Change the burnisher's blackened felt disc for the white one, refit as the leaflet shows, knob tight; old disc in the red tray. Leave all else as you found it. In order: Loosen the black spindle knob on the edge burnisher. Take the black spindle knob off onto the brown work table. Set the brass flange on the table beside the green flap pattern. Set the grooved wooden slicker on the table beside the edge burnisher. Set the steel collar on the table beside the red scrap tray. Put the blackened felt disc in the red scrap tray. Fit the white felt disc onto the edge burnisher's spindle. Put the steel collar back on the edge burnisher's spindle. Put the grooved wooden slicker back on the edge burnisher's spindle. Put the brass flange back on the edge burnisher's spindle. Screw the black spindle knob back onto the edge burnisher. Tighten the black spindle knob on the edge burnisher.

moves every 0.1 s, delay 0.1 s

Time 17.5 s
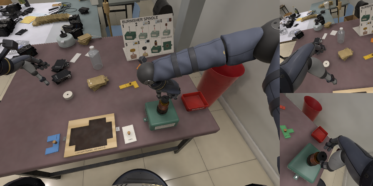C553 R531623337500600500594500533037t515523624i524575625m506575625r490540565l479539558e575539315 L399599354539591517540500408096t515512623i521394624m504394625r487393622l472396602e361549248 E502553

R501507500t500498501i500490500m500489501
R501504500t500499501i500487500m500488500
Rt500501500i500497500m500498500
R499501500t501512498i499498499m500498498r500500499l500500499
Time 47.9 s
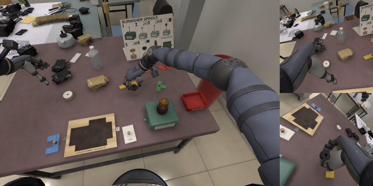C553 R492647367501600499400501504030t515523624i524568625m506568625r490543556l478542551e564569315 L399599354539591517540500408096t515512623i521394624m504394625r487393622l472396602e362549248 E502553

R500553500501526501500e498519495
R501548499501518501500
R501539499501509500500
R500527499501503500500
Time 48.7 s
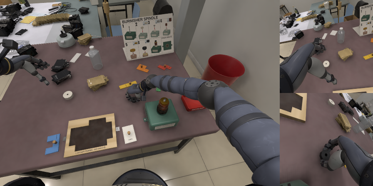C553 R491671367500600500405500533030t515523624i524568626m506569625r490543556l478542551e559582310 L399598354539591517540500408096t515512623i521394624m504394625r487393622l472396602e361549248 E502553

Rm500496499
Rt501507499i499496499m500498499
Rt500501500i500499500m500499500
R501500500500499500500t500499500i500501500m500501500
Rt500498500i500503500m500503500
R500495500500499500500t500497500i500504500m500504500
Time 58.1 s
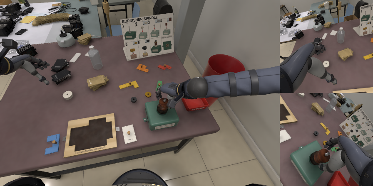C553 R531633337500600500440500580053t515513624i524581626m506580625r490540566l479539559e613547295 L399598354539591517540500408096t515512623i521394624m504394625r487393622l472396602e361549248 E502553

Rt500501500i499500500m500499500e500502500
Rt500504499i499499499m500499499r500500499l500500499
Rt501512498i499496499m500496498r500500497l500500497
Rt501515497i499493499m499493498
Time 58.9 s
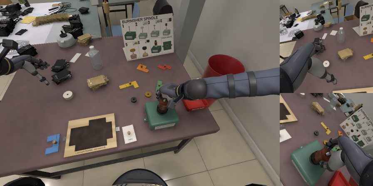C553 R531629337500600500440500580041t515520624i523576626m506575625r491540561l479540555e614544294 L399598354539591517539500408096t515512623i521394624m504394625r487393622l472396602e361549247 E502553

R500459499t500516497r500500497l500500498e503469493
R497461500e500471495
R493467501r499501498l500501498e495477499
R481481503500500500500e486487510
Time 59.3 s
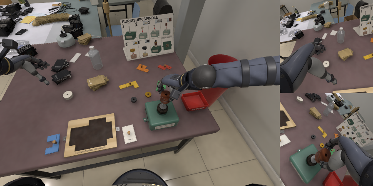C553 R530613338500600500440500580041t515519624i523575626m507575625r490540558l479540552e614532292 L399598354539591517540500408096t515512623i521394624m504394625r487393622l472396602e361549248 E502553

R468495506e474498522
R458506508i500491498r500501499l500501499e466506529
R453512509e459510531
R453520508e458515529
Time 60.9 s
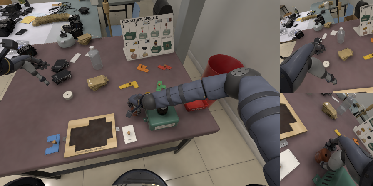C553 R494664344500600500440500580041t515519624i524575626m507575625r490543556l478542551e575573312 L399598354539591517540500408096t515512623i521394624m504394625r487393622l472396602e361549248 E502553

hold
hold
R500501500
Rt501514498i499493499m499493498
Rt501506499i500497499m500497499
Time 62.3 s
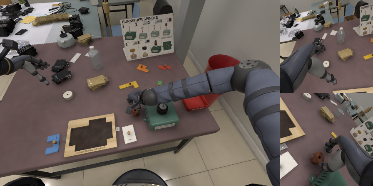C553 R494648344500600501440499580045t515517624i524577625m507577625r490541560l478540554e579558314 L399598354539591517539500408096t515512623i521394624m504394625r487393622l472396602e361549248 E502553

R510450498r500500502l501498503
R518452497499501500500l501499503
R528458495r500500502
R536465493r500500502e535469482
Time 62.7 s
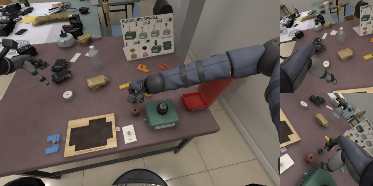C553 R500626343500600500440500580045t515517624i524577625m507577625r490541563l479538558e589542310 L399598354539591517539500408096t515512623i521394624m504394625r487393622l472396602e362549248 E502553

R543476492r500500502l500501501e540475477
R547484492e542483473
R548492492r500499501e540490471
R544498493l500500501e534494472
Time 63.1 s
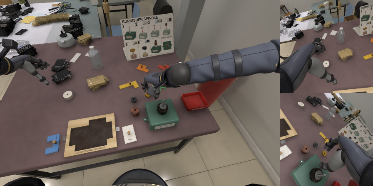C553 R519617339499600500440499580045t515517624i524577625m507577625r490541565l479539559e607535299 L399598354539591517539500408096t515512623i521394624m504394625r487393622l472396602e361549248 E502553

R532510494
R519521496
R508532499
R502540501
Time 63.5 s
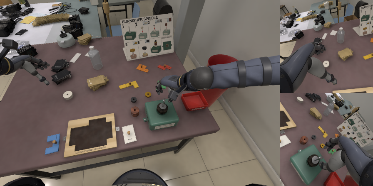C553 R531625337500600500440500580045t515517624i524577625m507577625r490540566l479539560e614540294 L399598354539591517539500408096t515512623i521394624m504394625r487393622l472396602e361549248 E502553

R500540500
R500536500e495525505 Le500499500
R501527500
R501517499501499500500t500502500i499497500m500497500
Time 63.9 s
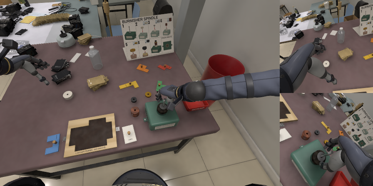C553 R531641337500600499440500580045t515517624i524577625m507577625r490540566l479539560e612551296 L399598354539591517540500408096t515512623i521394624m504394625r487393622l472396602e361549248 E502553

R500509499t500510500i499489500m500489500
R500504500500501500500t500511500i500489500m500489500
Rt500503500i500499500m500499500
R500501499t500504499i499499499m499499498r500501498l500500498
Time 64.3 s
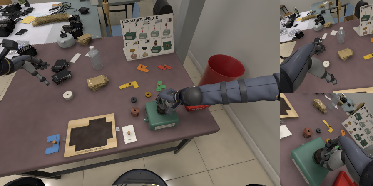C553 R531643337500600500440500580030t515524624i524569626m507569626r490540566l479539560e612553296 L399599354539591517540500408096t515512623i521394624m504394625r487393622l472396602e361549248 E502553

Rt501511497i499496498m499496497r500500497l501500497
Rt501513497i499494498m500494498r500500497
Rt501514497i499491498m500491498r500500497l501501497
R500490500r500500497
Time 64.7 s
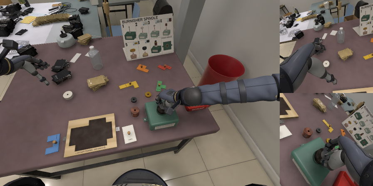C553 R531643337500600500440500580028t515526624i523570625m506570625r490540563l479539557e612553296 L399599354539591517540500408096t515512623i521394624m504394625r487393622l472396602e361549248 E502553

R500476500r500500497l500500498
R501464500r500500497l500500498
R501458500t500514496l500500498e502467496
R502458499e502466494
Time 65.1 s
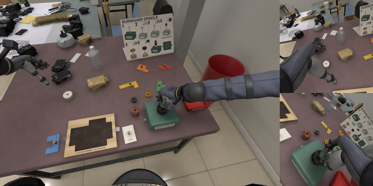C553 R531629337500600500441500580028t516526624i523569625m506569625r491540559l479540553e613543294 L399599354539591517539500408096t515512623i521394624m504394625r487393622l472396602e361549248 E502553

R504461499r499501498l500501498
R514474497e514487483
R527489495e524501474
R540502492r500502499l500501499e530514465
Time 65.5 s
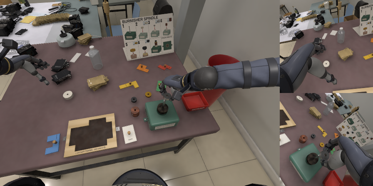C553 R537618336500600500441500580027t515526624i523569625m506569625r490541557l478541552e620536286 L399598354539591517539500408096t515512623i521394624m504394625r487393622l472396602e362549248 E502553

R548509491e534519456
R549518490e528521457
R545525491e521520462
R538534493e514520472
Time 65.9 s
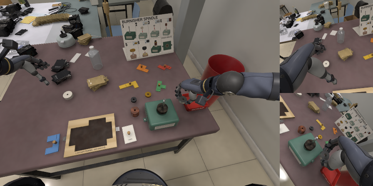C553 R555624332500600500440500580027t515526624i523569625m506569625r490543556l478542551e631545268 L399598354539591517539500408096t515512623i521394624m504394625r487393622l472396602e361549248 E502553

R531541495
R522547496
R514551497
R507553499
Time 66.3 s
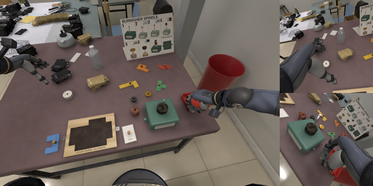C553 R568645330500600500440500580027t515526624i523569625m506569625r490543556l478542551e633553266 L399597354539591517539500408096t515512623i521394624m504394625r487393622l472396602e361549248 E502553

R502552500
R500548500
R499542500
R500530500
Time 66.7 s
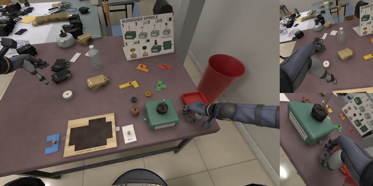C553 R569664329500600499440500580027t515526624i523569625m506569625r490543556l478542551e629566270 L399598354539591517540500408096t515512623i521394624m504394625r487393622l472396602e361549247 E502553

R500518499
R500509500
hold
hold
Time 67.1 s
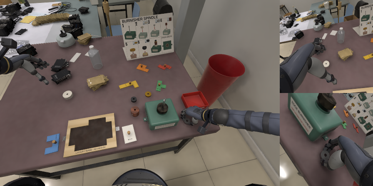C553 R568671330500600500440500580027t515526624i523568625m506568625r490543556l478542551e627570271 L399597354539591517540500408096t515512623i521394624m504394625r487393622l472396602e361549248 E502553

hold
Rt499513497i500494499m500494498
R500500500500499500500t500505499i500498500m500497500
Rt500499500i500501500m500501500
R500498500500499500500t500498500i499502500m500502500
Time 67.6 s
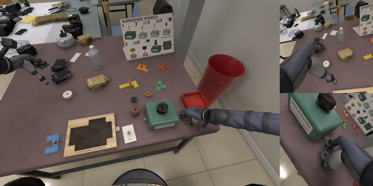C553 R568671330500600500440500580029t515525624i524569625m506569625r490543556l478542551e627569271 L399598354539591517540500408096t515512623i521394624m504394625r487393622l472396602e361549248 E502553

R500488500t500497500i500503500m500503500
R500475500t500501500i500500499m500500499
R500461500499500501500t500497500i500503500m500503500r500499502l500499501e507467499
R501452500498500502500t500488500i500512500m500512500r500499504l500499504
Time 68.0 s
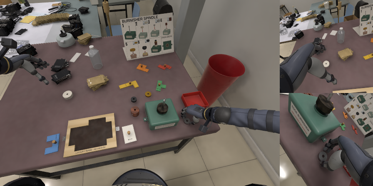C553 R568664329500600500439500579032t515523624i524570625m506571625r490543556l478542551e629561270 L399598354539591517539500408096t515512623i521394624m504394625r487393622l472396602e361548248 E502553

R501449501497500504500t500485501i500515501m500515501l500499503e508464492
R500449500496501505500t500488500m500511500r500499506l501499505e509472485
R495449501495501505500l500500503e509483481
R490450502495500506500r500499505l500500503e507494482
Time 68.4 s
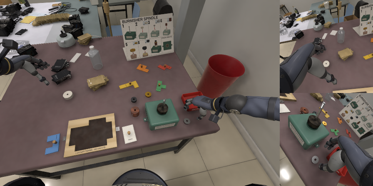C553 R568642330494600496440500580062t515509624i524585626m506586625r490541562l478540556e633550264 L399598354539591517539500408096t515512623i521394624m504394625r487393622l472396602e361549248 E502553

R482453504494500507500r500500502
R474458507494500508500r500500502
R464467509493500509500l501500501
R457477510492500509500
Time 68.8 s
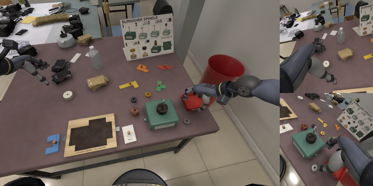C553 R556621332481597486440500580064t515507624i524586626m506586625r490540566l478540558e633548266 L399598354539591517540500408096t515512623i521394624m504394625r487393622l472396602e361549248 E502553

R453485512492500509500
R453492511493500509500l500499501e481500535
R461501509495500508500e481502530
R470509506496500506500
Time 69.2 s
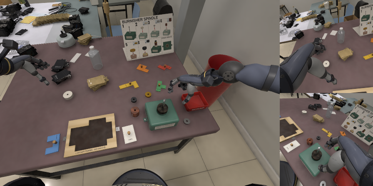C553 R536617336469592476440500580064t515507624i524586626m506586625r490540566l479539559e625548281 L399599354539591517540500408096t515512623i521394624m504394625r487393622l472396602e361549248 E502553

R483522503
R493534501
R499541500
R501542500e492520507
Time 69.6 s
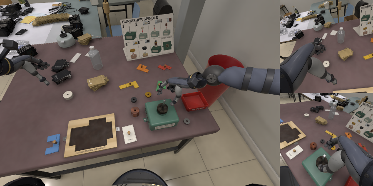C553 R531630337467591474440501580064t515507624i524586626m506586625r490540566l478539560e620555286 L399599354539591517540500408096t515512623i521394624m504394625r487393622l472396602e361549248 E502553

R501540500e493517506
R500535500
R500525500
R501515500t500505500i500497500m500496500
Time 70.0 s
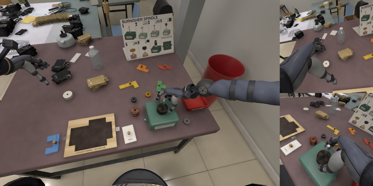C553 R531644337467591474440501580064t515507624i524586626m506586625r490540566l478539560e617562289 L399598354539591517540500408096t515512623i521394624m504394625r487393622l472396602e361549248 E502553

R501508500t500513500i500489500m500488500
Ri500489500m500488500
R500501500t500501500i500501500m500501500
Rt501505499i500500499m500500499r500500498l500500499
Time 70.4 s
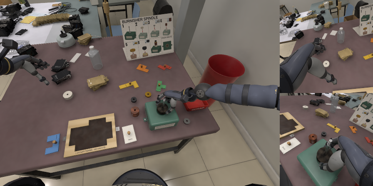C553 R531647338466591475440500580050t515514624i524580626m506579626r490540566l478539560e617563289 L399598354539591517540500408096t515512623i521394624m504394625r487393622l472396602e361549248 E502553

Rt501513498i499496499m500496498r500500497l501500497
Rt501515498i499493499m500493498r500500497
R500498500t501516498i499489499m500490498r500500497l501501497
R500486500r500500497
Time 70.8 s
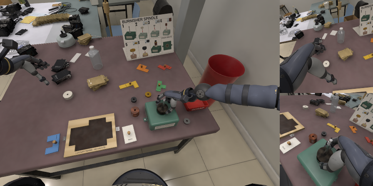C553 R532647337467591475440500580049t515516624i523581625m506580625r490540563l479539557e617563289 L399598354539591517540500408096t515512623i521394624m504394625r487393622l472396602e361549248 E502553

R500473500r500500497l500500498
R500463500t500517497r500500497l500500498e508476496
R500457499
R500454500i499491499r500501497l500501498
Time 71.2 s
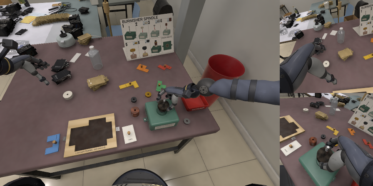C553 R531632338467591475440500580049t515516624i524580625m506579625r490540559l479540554e620554287 L399598354539591517539500408096t515512623i521394624m504394625r487393622l472396602e361549248 E502553

R502456500
R508465503
R518477507t501517497r499501499l500501499
R531491514e510501486
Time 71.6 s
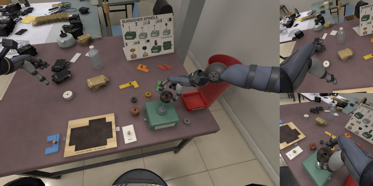C553 R534618338467591475440500580049t515516624i523580625m506579625r490541557l479541552e624549282 L399598354539591517539500408096t515512623i521394624m504394625r487393622l472396602e361549248 E502553

R542501519e510506485
R548506521i500491499r500501499l500500499e508509487
R550507522e505510491
R549507522e503509494
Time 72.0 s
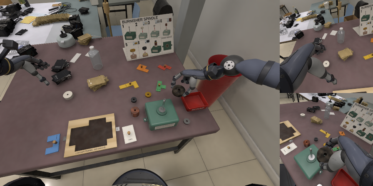C553 R555619348466591475440500580049t515516624i524580625m506579625r490542556l478542551e627553277 L399599354539591517540500408096t515512623i521394624m504394625r487393622l472396602e361549248 E502553

R549510522e500510499
R547516521e497512503
R544523519e494515506
R537533516502500497500e492516509
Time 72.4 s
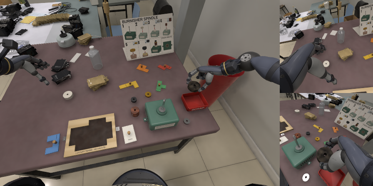C553 R574624356466591475440500580049t515516624i524580625m506579625r490542556l478541551e626558278 L399598354539591517540500408096t515512623i521394624m504394625r487393622l472396602e361549248 E502553

R529542513504500495500e491517508
R519547509506501493500t502517497e491519508
R510548504506500493500
R504540501504500494500
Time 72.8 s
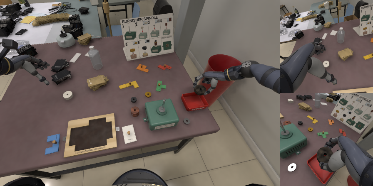C553 R586646361474595481440500580049t515516624i524580625m507579625r490542556l478541551e622567281 L399599354539591517540500408096t515512623i521394624m504394625r487393622l472396602e361549248 E502553

R501528500503500496500
R500514500502500497500
hold
hold
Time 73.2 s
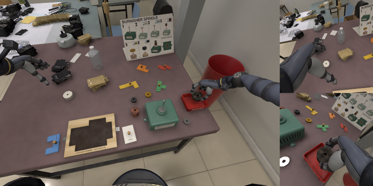C553 R586654361478596483440500580049t515516624i524580625m506579625r490542556l478541551e620571282 L399599354539591517540500408096t515512623i521394624m504394625r487393622l472396602e361549248 E502553

hold
R499512500
R498525500
R498531500
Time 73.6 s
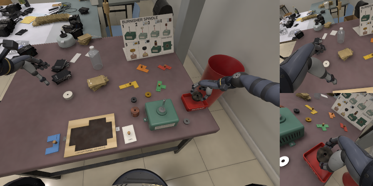C553 R586657361478596483440500580049t515516624i524580625m507579625r490542556l478541551e618574283 L399599354539591517540500408096t515512623i521394624m504394625r487393622l472396602e361549248 E502553

R500530500e487518506
R500524499e489514505
R500515499e493509503
R500507500
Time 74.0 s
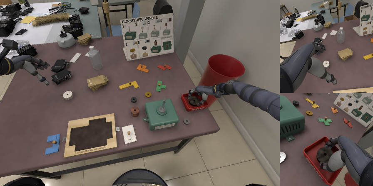C553 R586668360478596483440500580049t515516624i524580625m507579625r490542556l478541551e613580285 L399598354539591517539500408096t515512623i521394624m504394625r487393622l472396602e361549248 E502553

R500502500
hold
hold
hold
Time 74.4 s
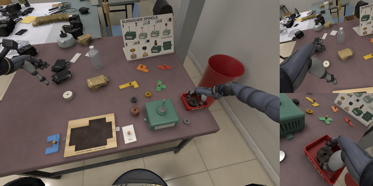C553 R586669361478596483440500580049t515516624i524580625m507579625r490542556l478541551e613581285 L399598354539591517539500408096t515512623i521394624m504394625r487393622l472396602e361549248 E502553

Lr500502500
Li501500500m501500500r500520501l501508504
Li502500500r501551487l503537506
Li502500500m502500500r502561457l507560486
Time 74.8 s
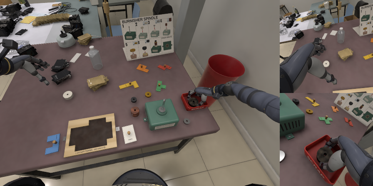C553 R586669361478596483440500580049t515516624i524580625m507579625r490542556l478541551e613581285 L399598354539591517540500408096t515512623i522395624m505394625r488421621l473411608e361549248 E502553

Lr502539448l506551460
Lr502513465l507523456
Lr501500486l501504476
Lr500500495l500500492
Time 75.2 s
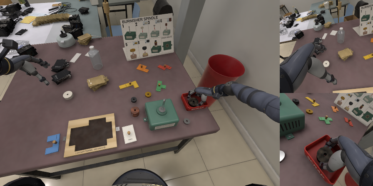C553 R586669361478596483440500580049t515516624i524580625m507579625r490542556l478541551e613581285 L399598354539591517540500408096t515512623i523394624m506394625r490460568l479462564e361549248 E502553

Rt502513498i499493499m499494499 L499502501t500496501i500507501m500504500l500499495
Rt501504500i500498500m500498500 L496511505t500488501i500515501m500512500
Rt500499500i500501500m500501500 L493523511t500489501i501514500m500512500
R500500501500499500500t499498500i500502500m500502500 L488535517t500487500i501510500m500512500
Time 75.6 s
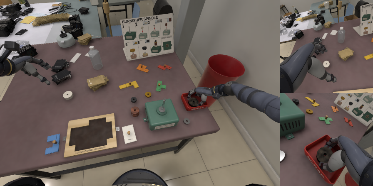C553 R586669361478596483440500580052t516514624i524581625m506581625r490542556l478541551e613581285 L397605358539591516539500408078t515501624i524410625m506406625r490460566l479461560e362549250 E502553

R500498501t499497500i500503500m500503500 L485544520t500495500i500505500m500505500
R499489500i500503500m500503500 L484547522t500494500m500505500
R500479500t500498500i500501500 L484547522t500496500i500502500m500501500e507508531
R501467500t500498500m500501500r500500503l500499503 L484547521t500489500i500505500m500505500r500499498l500500498e509509531
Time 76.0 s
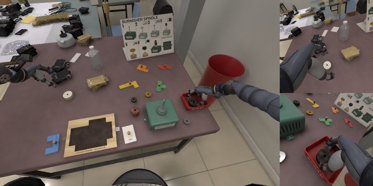C553 R586663361479596483439500580057t515511624i524584625m506583625r490542556l478541551e615578284 L390626367539591516539499408065t515493624i524414625m506411625r490460566l479461560e364553262 E502553

R500460499r500499504 L484546521t500498500i500501500m500502500r500499500l500501500e511513531
R500458499r500497504l501498506 L485549519t500502500i500498500m500502500l500500501e514517533
R500459500r500499505 L486549518i500497500r500500501l500500501e516523530
R500468500r500499505l500500503 L487550516
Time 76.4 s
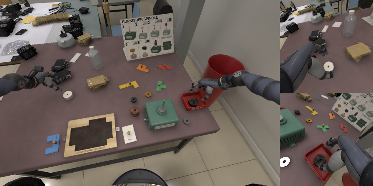C553 R586647361479596484440500580058t515510624i524583625m506584625r490540562l478539557e622566281 L385644374539590516539499408063t515492624i524414625m506414625r490459566l479461560e370560276 E502553

R500479499r500501503l500500502 L489549513
R500489500r500500502 L493540508
Rr500500502l501500501 L497528503
Rl501500501 L499514501
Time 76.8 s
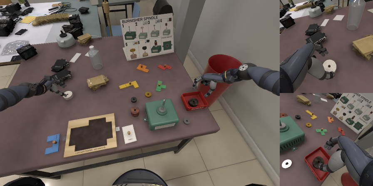C553 R586641361479596483439500580058t515510624i524583625m506584625r490540566l479539559e624563280 L382662378539590516539499408064t515493624i524414625m506414625r490460566l478461560e377575281 E502553

hold
L500500500
hold
L500501500
